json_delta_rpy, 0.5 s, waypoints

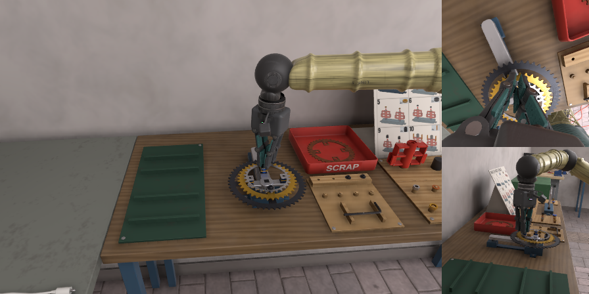R 728 -47 93, 0 1 -100, -76 -65 -1, 8. Camera 119 229 558, 81 -20 -55, -25 -97 -2

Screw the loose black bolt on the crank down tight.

{"arm": {"position": {"x": -13.8, "y": -2.8, "z": -1.4}, "rotation": {"roll": 0.2, "pitch": 0.2, "yaw": -59.4}, "grip": 0.00}}
